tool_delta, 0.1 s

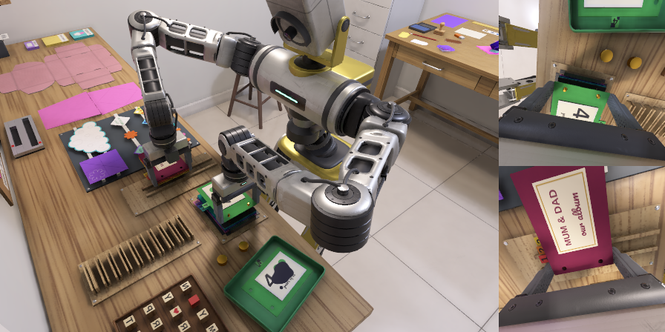R -227 667 687, 0 100 0, 81 0 59, 100. L -30 641 536, 0 100 -1, -80 -1 -59, 99. Base. Camera 697, 0 68 73, 100 0 0

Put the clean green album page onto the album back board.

R500500500500500500480 L500500505500500500481 B500500500
